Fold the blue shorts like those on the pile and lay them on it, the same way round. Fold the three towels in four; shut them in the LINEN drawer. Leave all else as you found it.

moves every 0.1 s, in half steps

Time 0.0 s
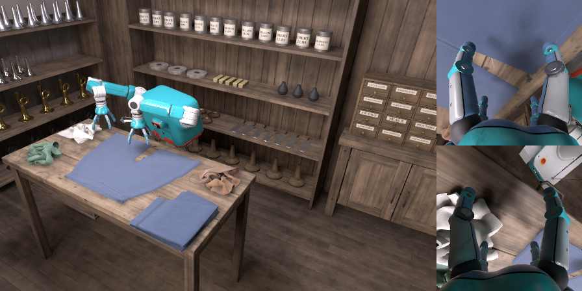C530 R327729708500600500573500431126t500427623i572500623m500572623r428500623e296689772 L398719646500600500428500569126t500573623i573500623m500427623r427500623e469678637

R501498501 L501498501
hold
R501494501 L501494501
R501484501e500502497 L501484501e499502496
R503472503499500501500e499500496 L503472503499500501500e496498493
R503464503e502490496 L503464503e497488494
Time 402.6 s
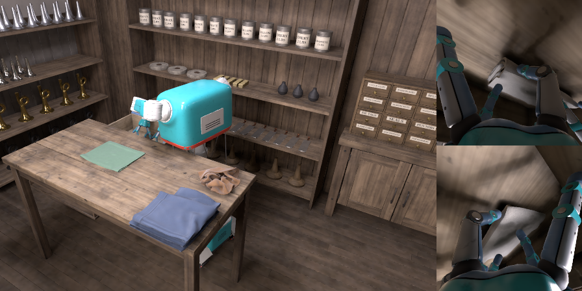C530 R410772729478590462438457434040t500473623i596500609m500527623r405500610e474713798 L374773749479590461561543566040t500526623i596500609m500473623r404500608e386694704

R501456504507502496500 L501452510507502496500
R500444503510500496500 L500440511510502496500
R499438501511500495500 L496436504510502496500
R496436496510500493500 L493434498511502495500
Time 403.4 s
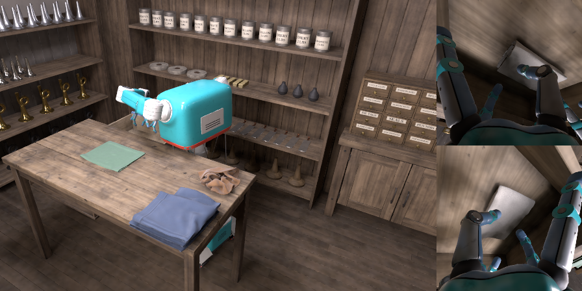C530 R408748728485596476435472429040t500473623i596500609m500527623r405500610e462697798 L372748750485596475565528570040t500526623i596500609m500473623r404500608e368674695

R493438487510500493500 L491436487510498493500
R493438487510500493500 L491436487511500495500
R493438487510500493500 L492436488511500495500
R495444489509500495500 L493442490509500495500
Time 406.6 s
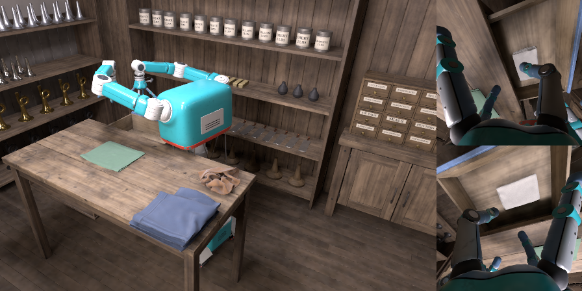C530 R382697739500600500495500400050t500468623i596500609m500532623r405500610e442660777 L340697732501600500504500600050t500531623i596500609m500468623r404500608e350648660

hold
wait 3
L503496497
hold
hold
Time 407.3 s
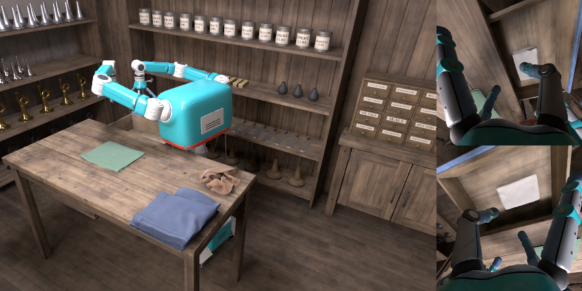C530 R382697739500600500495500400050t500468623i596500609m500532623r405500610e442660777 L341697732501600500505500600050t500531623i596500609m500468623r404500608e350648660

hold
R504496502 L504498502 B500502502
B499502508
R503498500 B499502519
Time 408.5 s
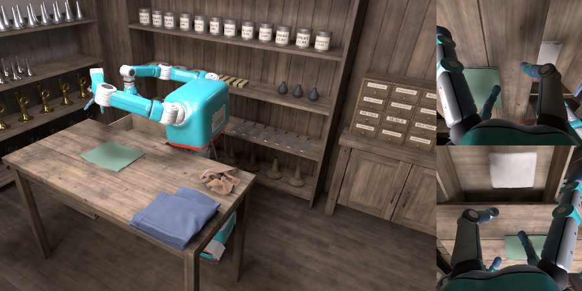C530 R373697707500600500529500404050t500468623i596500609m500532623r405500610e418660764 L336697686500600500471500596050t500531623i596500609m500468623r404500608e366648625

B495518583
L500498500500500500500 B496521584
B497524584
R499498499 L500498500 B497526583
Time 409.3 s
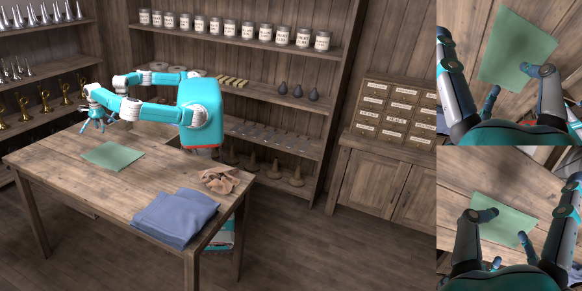C530 R376697661500600500569500428050t500468623i596500609m500532623r405500610e391660732 L352697626500600500431500572050t500531623i596500609m500468623r404500608e407648585

B502540540
B502542530
B501543529
R504496499 L501496499 B501544519
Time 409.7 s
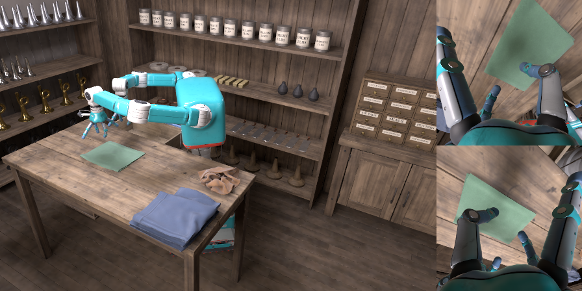C530 R377697653500600500574500433050t500468623i596500609m500532623r405500610e386660724 L356697617500600500425500567050t500531623i596500609m500468623r404500608e418647579

B502545513
hold
R503498497
L500498506
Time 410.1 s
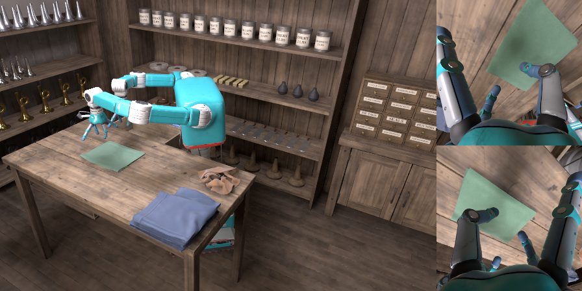C530 R377697652500600500576500434050t500468623i596500609m500532623r405500610e384660721 L356697615501600500424501565050t500531623i596500609m500468623r404500608e420648577

R503496506
hold
hold
L500498500
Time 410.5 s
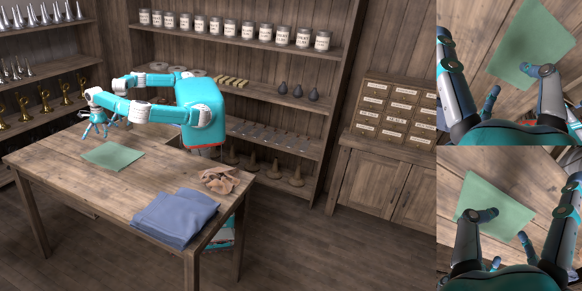C530 R377697652500600500576500435050t500468623i596500609m500532623r405500610e384660722 L357697615501600500424501565050t500531623i596500609m500468623r404500608e419647578

hold
hold
B500500500
hold
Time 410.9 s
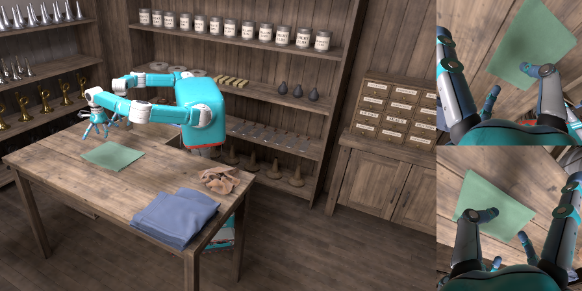C530 R377697651500600500576500435050t500468623i596500609m500532623r405500610e384660722 L357697614501600500424501565050t500531623i596500609m500468623r404500608e420647578

hold
hold
hold
R500498503 L500498503
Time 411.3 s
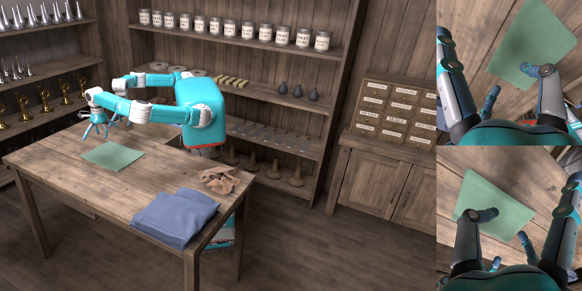C530 R377697651500600500576500435050t500468623i596500609m500532623r405500610e384660722 L357697614501600500424501565050t500531623i596500609m500468623r404500608e420648578

R500504500 L500504500
R497516500 L497514500
R494532497500502500500 L493530498
R493544496 L492544497500502500500
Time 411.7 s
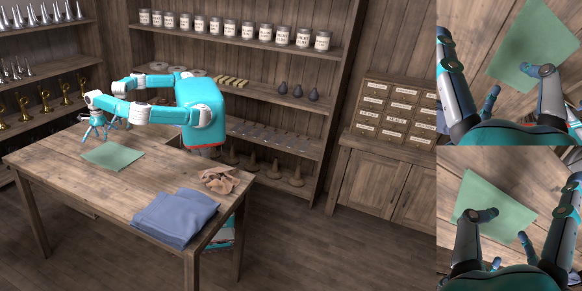C530 R376702651500600500575500434050t500468623i596500609m500532623r405500610e384662722 L356702614501600500424501565050t500531623i596500609m500468623r404500608e419649578

R490552495 L492554497
R489554494 L490554495
R489556494 L489556497
R490556493 L489554497501502501500
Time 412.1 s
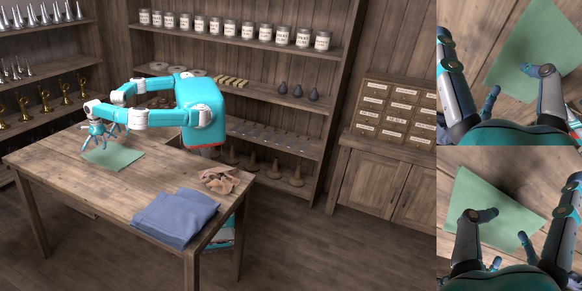C530 R373715650500600500575500434050t500468623i596500609m500532623r405500610e384669721 L353715613501600500425501566050t500531623i596500609m500468623r404500608e417656578

R492556494500502500500 L492556497
R494556497 L496556498
R496556498 L497556500499500501500
R497556500 L499554499
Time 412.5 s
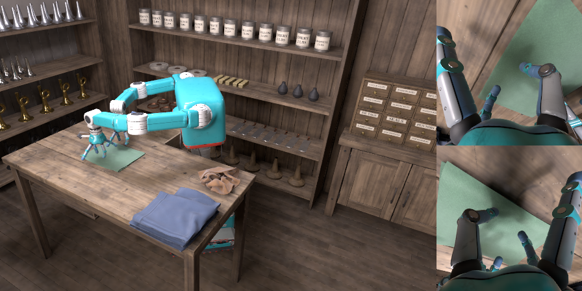C530 R372727649500600500575500434050t500468623i596500609m500532623r405500610e384676720 L352727613500600500425500566050t500531623i596500609m500468623r404500608e415663579

R500550500 L500548500
R503540500 L501538501
R503522500 L501522501
L503508500
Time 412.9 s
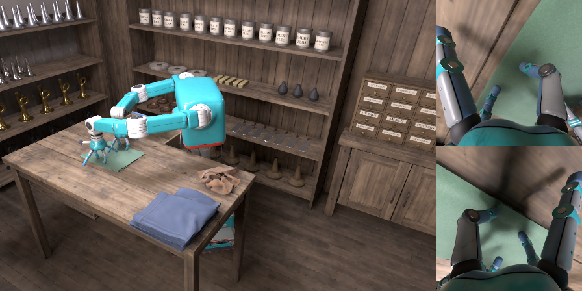C530 R372735649500600500575500433050t500468623i596500609m500532623r405500610e385682720 L351735613500600500425500566050t500531623i596500609m500468623r404500608e414667579

R501498501
hold
L500496500
hold
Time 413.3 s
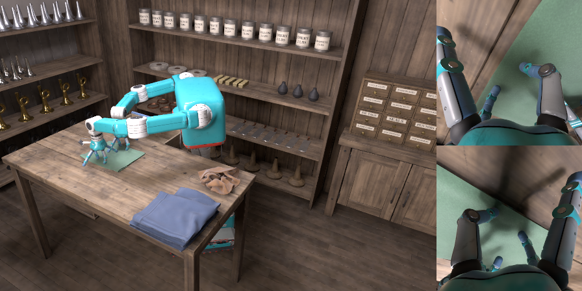C530 R372735649500600500575500433050t500468623i596500609m500532623r405500610e385682720 L351735613500600500425500566050t500531623i596500609m500468623r404500608e414667579

hold
R503498500
R503502500 L501500501
R501504499 L501504501
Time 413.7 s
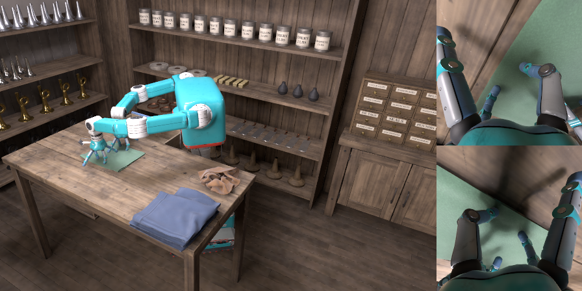C530 R372736649500600500575500433050t500468623i596500609m500532623r405500610e385682720 L351735613500600500425500566050t500531623i596500609m500468623r404500608e414667579

R500504500 L503504500
R501504501 L503504500
R501504501 L501504499
R501504501 L501504499
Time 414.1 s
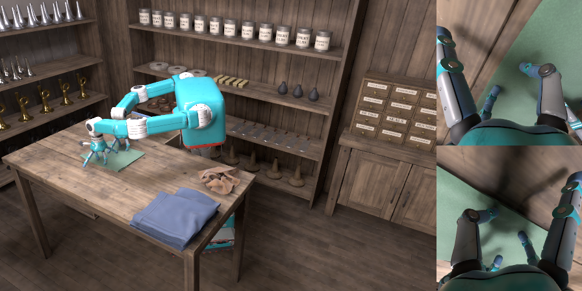C530 R372736649500600500575500433050t500468623i596500609m500532623r405500610e385682720 L351737613500600500425500566050t500531623i596500609m500469623r404500608e414668579

Rm500500501 L503504500
R501504501
L500502500
hold
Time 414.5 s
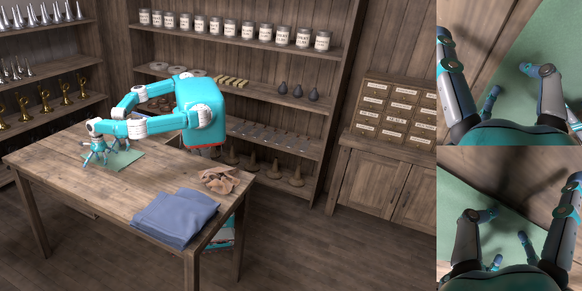C530 R372736649500600500575500434050t500468623i596500609m500531623r405500610e385682720 L351737613500600500425500566049t500531623i596500609m500468623r404500608e414669579

L503504500
Lt500501500
hold
Lm500499501
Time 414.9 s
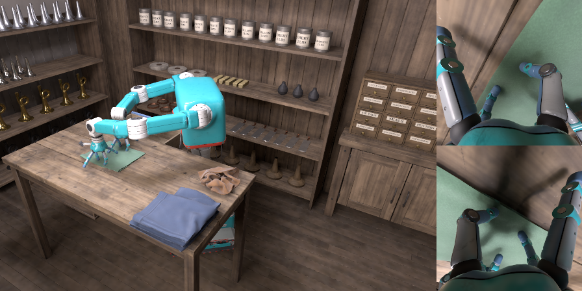C530 R372736649500600500575500434050t500468623i596500609m500531623r405500610e385682720 L352737613499600500425500566050t500532623i596500609m500469623r404500608e414669579

hold
hold
Rt500505500m500495500 Lt500496500m500504500
Lm500505500
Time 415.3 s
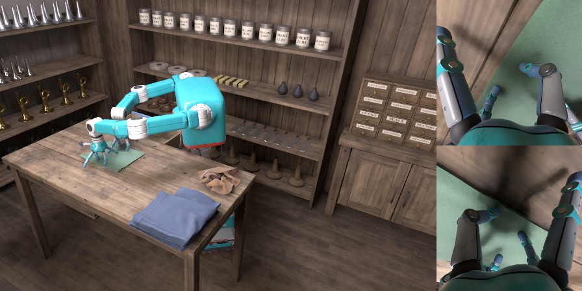C530 R372736649500600500575500433047t500470623i596500609m500530623r405500610e385682720 L352737613500600500425500566048t500531623i596500609m500470623r404500608e414669579

Rt500505500 L500504500
Rt500505500m500495500 Lt500496500m500505500
Rt500505500m500495500 Lt500496500m500505500
Rt500505500m500495500
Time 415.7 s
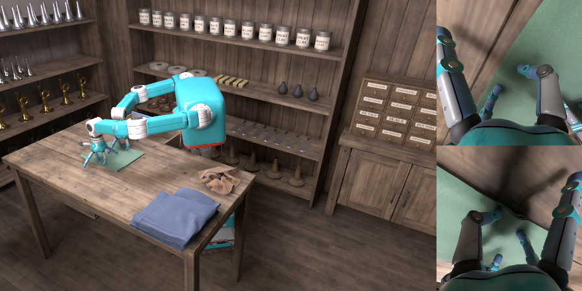C530 R372736649500600500575500433038t500475623i596500609m500526623r405500610e385682720 L351737613500600500425500566039t500527623i596500609m500474623r404500608e414669579

Rt500505500m500495500 Lt500496500m500505500
R500506500t500505500m500495500 Lt500496500
Rt500505500m500495500 Lt500496500m500505500
R501504501t500505500m500495500 Lt500496500
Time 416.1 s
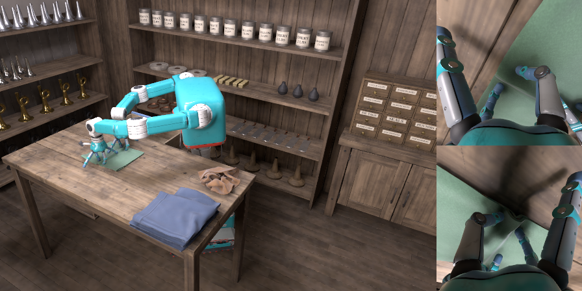C530 R372736649500600500575500433029t500480623i596500609m500523623r405500610e385682720 L351737613499600500425500566032t500523623i596500609m500477623r404500608e414669579

R501504501t500505500m500495500 Lt500496500m500505500
Rt500505500m500495500 Lt500496500m500505500
Rt500505500m500495500 Lt500496500
Rt500505500m500495500 Lt500496500m500505500
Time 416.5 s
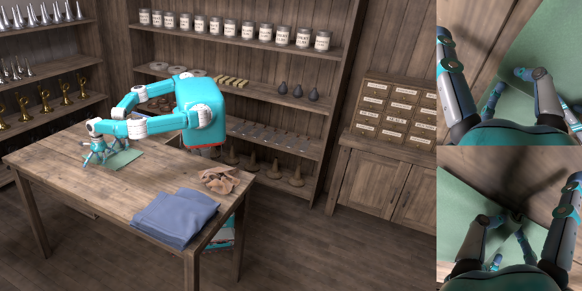C530 R372736649500600500575500433020t500485623i596500609m500519623r405500610e385682720 L351737613499600500425500566025t500519623i596500609m500481623r404500608e414669579

Rt500505500m500494500 Lt500496500m500505500
Rt500505500m500494500 Lt500496500m500505500
Rt500505500m500494500 Lt500495500m500506500
Rm500499499 Lt500495500m500506500
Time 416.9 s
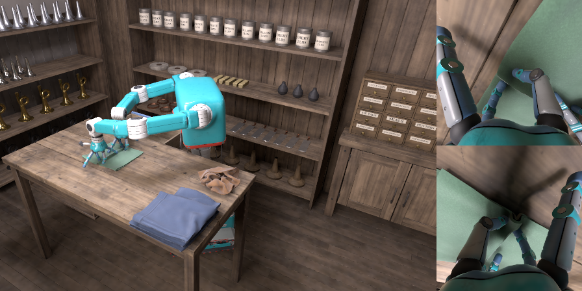C530 R372736649500600499575500433014t500489624i596500609m500516624r405500610e385682720 L351737613499600500425500566018t500516623i596500609m500484624r404500608e414669579

Rt500511494i499500501m500483491r500500499 Lt500495500m500506499
Rt500521486i496500503m500470480r502500502 Lt500494500m500502499
R501504501t500526480i494500505m500462471r505500504 Lt500489494i498500502m500517491r501500501
Rm500466473r506500504 Lt500480487i495500504m500530480r503500503
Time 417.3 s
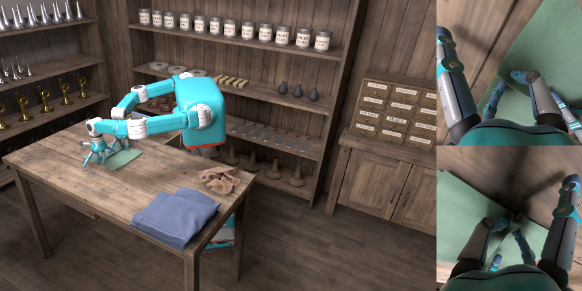C530 R372736649500600500575500434005t500493622i592500612m500511622r409500613e385683720 L351737613499600500425500566009t500511623i596500609m500489622r404500609e414669579

Rt500523482i495500504r506500504 L503504497t500475481m500537470r505500504
R501504501i495500504r506500504 Li495500504m500533473r505500504
Ri494500504r506500504 Li495500504r505500504
Ri494500504r506500503 L503504500i495500504r505500504
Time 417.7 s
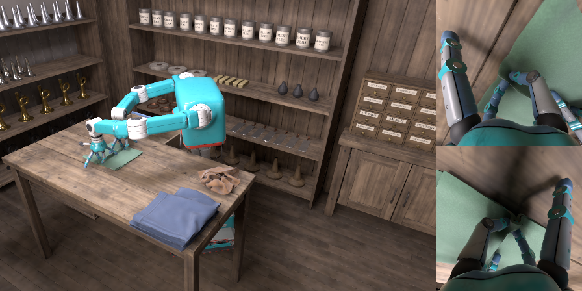C530 R372737649500600500575500434004t500493622i586500617m500511621r416500617e385683720 L351737613500600500425500566005t500510622i590500614m500491621r410500613e414669579

Ri496500502r506500503 Li494500504r506500504
R500504503i496500502r506500503 Li494500504r506500504
Ri496500502r506500503 L501504499i494500504r506500504
R501506501i495500503 Li494500503r506500503
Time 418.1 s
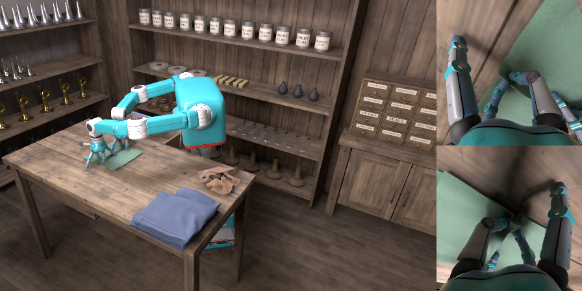C530 R372737649500600499575500434004t500493622i581500619m500511621r421500620e385683720 L351737613499600500425500566005t500510622i583500619m500492621r416500618e414669579

Ri495500502 Li496500502r506500503
Ri496500502 Lr506500503
R500504503 Li497500501r505500503
Ri498500501 L501506499
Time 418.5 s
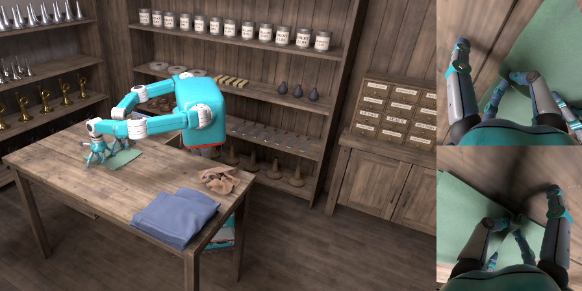C530 R372737649500600499575500434004t500493622i577500621m500511621r422500621e385683720 L351737613499600500425500566005t500510622i578500621m500492621r421500620e414669579

Li497500502r504500502
L501504499i498500501
R501506501 Li498500501
Li499500500
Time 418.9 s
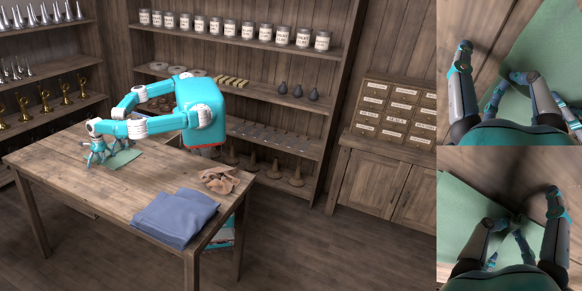C530 R372737649500600499575500433004t500493622i576500622m500511621r422500621e385683720 L351737613500600500425500566005t500510622i576500622m500492621r422500621e414669579

Li499500500
hold
hold
hold
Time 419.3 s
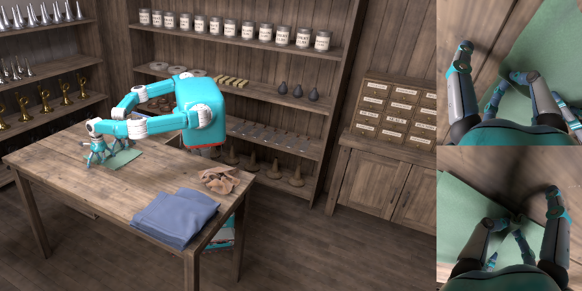C530 R372737649500600499575500433004t500493622i576500622m500511621r422500621e385683720 L351737613500600500425500566005t500510622i575500622m500492621r422500621e414669579

R500504503
hold
hold
hold
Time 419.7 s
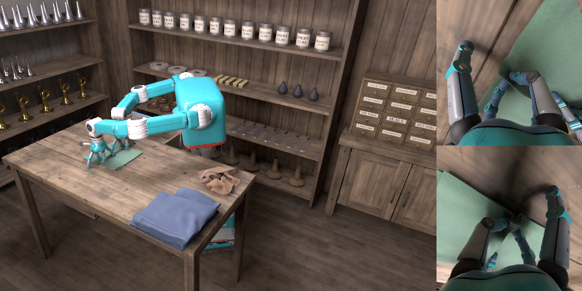C530 R372737649500600499575500434004t500493622i576500622m500511621r422500621e385683720 L351737613500600500425500566004t500510622i575500622m500492621r422500621e414669579

R501506501
hold
hold
hold
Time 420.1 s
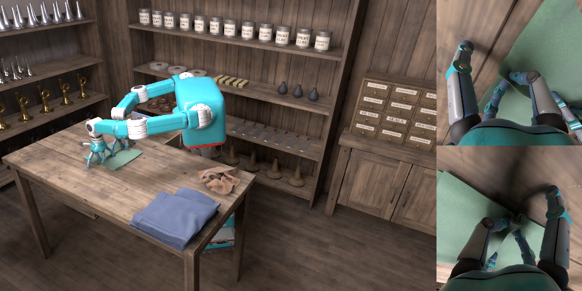C530 R372737649500600499575500433004t500493622i576500622m500511621r422500621e385683720 L351737613500600500425500566004t500510622i575500622m500492621r422500621e414669579

hold
hold
R500498503 L503498497
R500490503 L503490497
